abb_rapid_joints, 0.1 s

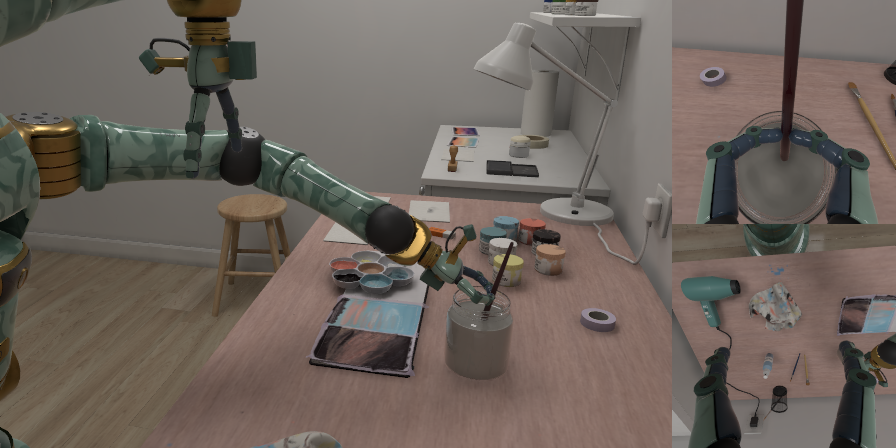R joints 137 11 -95 83 128 -98 -17, 357 35 362, 0 0 -100, 0 100 0, 83, tips 0 -50 96, 0 49 97. L joints 88 49 -101 68 39 -21 151, 631 303 113, 87 0 -50, 1 -100 1, 4, tips 0 9 85, 0 -6 85. Torso joints 298. Camera 585 -458 491, -21 91 -35, 97 23 0
T_ROB_R: MoveAbsJ [136.7,11.3,-94.6,82.9,128.3,-98.1,-17.1], vmax, fine, tool0;
T_ROB_R: g_MoveTo 83.2;
T_ROB_R: Set_thumb [0.0,-49.5,96.5];
T_ROB_R: Set_index [0.0,49.0,96.9];
T_ROB_L: MoveAbsJ [88.2,49.1,-100.5,68.1,38.6,-21.4,150.8], vmax, fine, tool0;
T_ROB_L: g_MoveTo 4.1;
T_ROB_L: Set_thumb [0.0,9.0,84.6];
T_ROB_L: Set_index [0.0,-5.9,85.1];
Set_torso [298.0];

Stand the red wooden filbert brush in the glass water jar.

T_ROB_L: MoveAbsJ [88.1,49.2,-100.4,68.3,38.4,-21.5,150.9], vmax, fine, tool0;
T_ROB_L: g_MoveTo 10.9;
T_ROB_L: Set_thumb [0.0,13.6,84.6];
T_ROB_L: Set_index [0.0,-10.4,85.0];
